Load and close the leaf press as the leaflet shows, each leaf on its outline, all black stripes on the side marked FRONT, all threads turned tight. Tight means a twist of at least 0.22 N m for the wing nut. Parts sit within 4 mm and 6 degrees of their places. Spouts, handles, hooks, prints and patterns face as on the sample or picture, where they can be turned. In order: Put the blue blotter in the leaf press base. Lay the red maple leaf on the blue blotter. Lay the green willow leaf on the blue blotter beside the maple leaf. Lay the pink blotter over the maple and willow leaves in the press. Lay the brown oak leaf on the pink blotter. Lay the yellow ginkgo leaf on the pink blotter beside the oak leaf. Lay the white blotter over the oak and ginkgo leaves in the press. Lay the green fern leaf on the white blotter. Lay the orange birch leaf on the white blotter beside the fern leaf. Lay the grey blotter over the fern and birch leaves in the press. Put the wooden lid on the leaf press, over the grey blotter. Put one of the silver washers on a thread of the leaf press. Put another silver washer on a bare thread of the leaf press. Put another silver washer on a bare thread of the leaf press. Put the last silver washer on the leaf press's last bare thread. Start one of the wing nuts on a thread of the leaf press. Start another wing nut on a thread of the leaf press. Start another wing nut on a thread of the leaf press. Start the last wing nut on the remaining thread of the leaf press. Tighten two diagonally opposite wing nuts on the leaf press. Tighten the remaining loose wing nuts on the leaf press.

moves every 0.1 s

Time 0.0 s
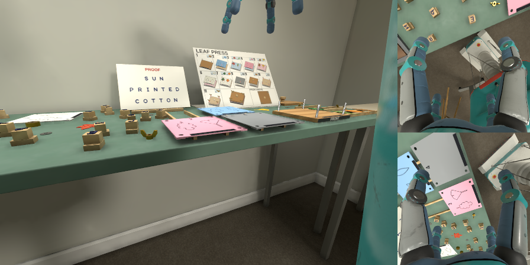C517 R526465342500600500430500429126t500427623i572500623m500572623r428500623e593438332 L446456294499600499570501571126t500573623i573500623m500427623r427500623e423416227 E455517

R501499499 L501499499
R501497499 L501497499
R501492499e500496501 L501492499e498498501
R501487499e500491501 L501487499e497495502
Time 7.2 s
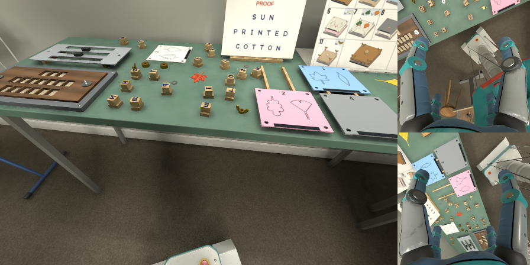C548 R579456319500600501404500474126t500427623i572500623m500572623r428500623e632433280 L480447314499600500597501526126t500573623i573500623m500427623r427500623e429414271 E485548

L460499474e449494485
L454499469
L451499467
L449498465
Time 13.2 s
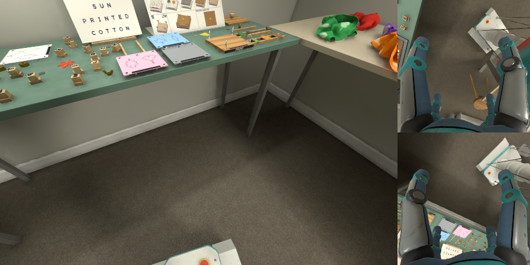C548 R579456319500600500404500474126t500427623i572500623m500572623r428500623e631433280 L428447280500600500597500526126t500573623i573500623m500427623r427500623e375418236 E485548

B494487475
B495486474
B496486477
B497485479
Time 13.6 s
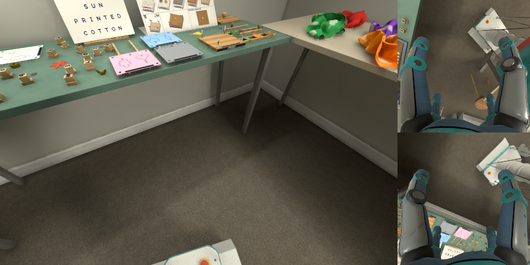C548 R579456319500600500404500474126t500427623i572500623m500572623r428500623e632433280 L428447280500600500597500526126t500573623i573500623m500427623r427500623e375418236 E485548

B498485481
B500485483
R499499499 L500498498 B501484486
B501484491
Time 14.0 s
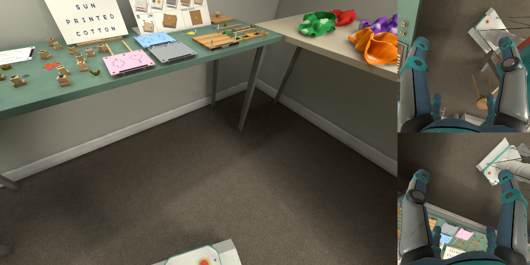C548 R579456319500600500404500474126t500427623i572500623m500572623r428500623e632433280 L428447280500600500597500526126t500573623i573500623m500427623r427500623e375418236 E485548

hold
hold
hold
R502498498
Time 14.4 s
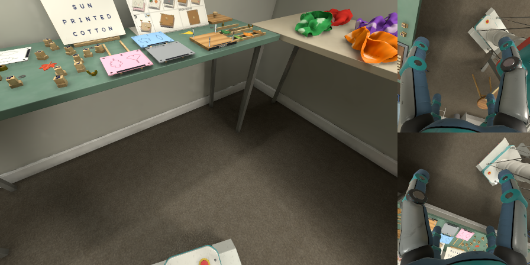C548 R579456319500600500404500474126t500427623i572500623m500572623r428500623e632433280 L428447280500600500597500526126t500573623i573500623m500427623r427500623e375418236 E485548

R501498498
hold
hold
hold
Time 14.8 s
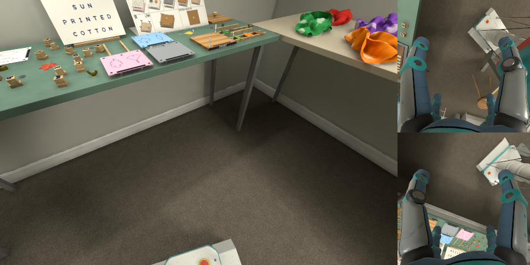C548 R579456319500600500404500474126t500427623i572500623m500572623r428500623e632433279 L428447280500600500597500526126t500573623i573500623m500427623r427500623e375418236 E485548

hold
B500500500
hold
hold
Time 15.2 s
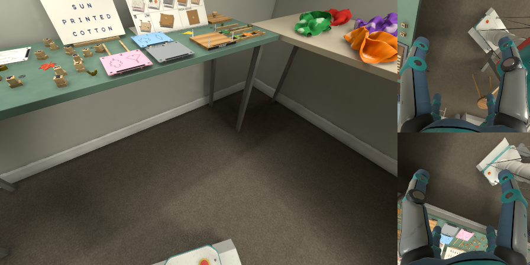C548 R579456319500600500404500474126t500427623i572500623m500572623r428500623e632433279 L428447280500600500597500526126t500573623i573500623m500427623r427500623e375418236 E485548

hold
hold
hold
hold
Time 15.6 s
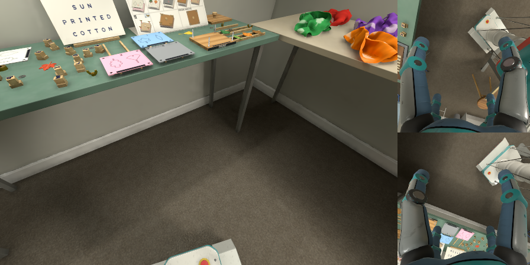C548 R579456319500600500404500474126t500427623i572500623m500572623r428500623e632433280 L428447280500600500597500526126t500573623i573500623m500427623r427500623e375418236 E485548

hold
hold
hold
B500500500
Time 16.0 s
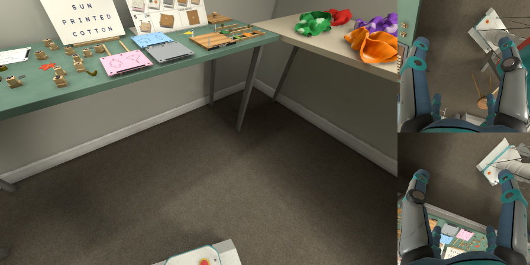C548 R579456319500600500404500474126t500427623i572500623m500572623r428500623e632433280 L428447280500600500597500526126t500573623i573500623m500427623r427500623e375418236 E485548

hold
hold
hold
hold
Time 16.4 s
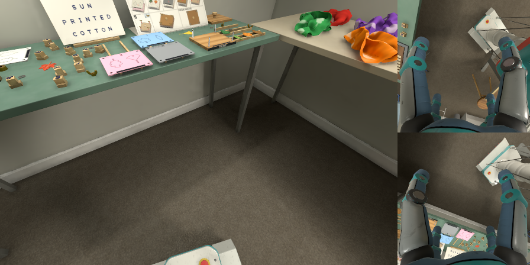C548 R579456319500600500404500474126t500427623i572500623m500572623r428500623e632433280 L428447280500600500597500526126t500573623i573500623m500427623r427500623e375418236 E485548

B500500499
B503500494
B509500484
B515499473
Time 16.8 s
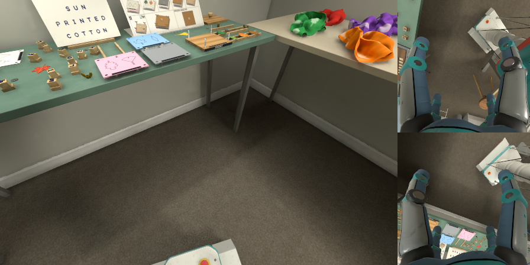C548 R579456319500600500404500474126t500427623i572500623m500572623r428500623e631433281 L428446280500600500597500526126t500573623i573500623m500427623r427500623e375418234 E485548

R501500501 B520499464
B525498458
L500499501 B530497452
B534496448
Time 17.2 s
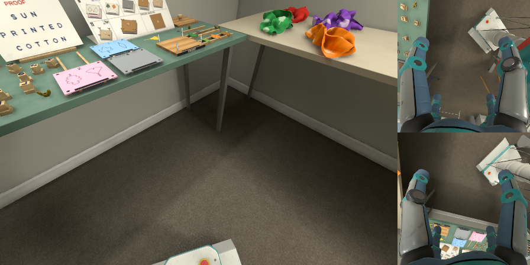C548 R579456319500600500404500474126t500427623i572500623m500572623r428500623e631433281 L428446280500600500597500526126t500573623i573500623m500427623r427500623e376418232 E485548

B537495444
R501499500 B540493439
B543491439
B544490440
